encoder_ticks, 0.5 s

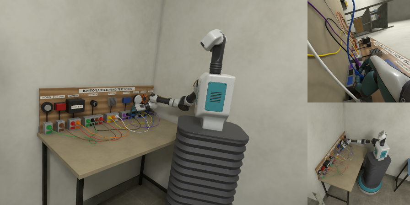R joints 21 48 63 111 -54 -113, 564 -475 47, 71 1 -70, 39 82 42, 2, tips 20 35 107, 18 58 107, 7 45 63, -11 43 56, -22 42 51. Torso joints 339. Base. Camera 185 1133 555, 12 -97 -22, -98 -15 12
2290,2591,2769,3316,1437,758,2,20,35,107,18,58,107,7,45,63,-11,43,56,-22,42,51,339,0,0,2048

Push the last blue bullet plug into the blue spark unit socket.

2331,2581,2717,3312,1395,721,0,21,59,90,23,37,92,7,45,63,-11,43,56,-21,42,51,339,0,0,2048
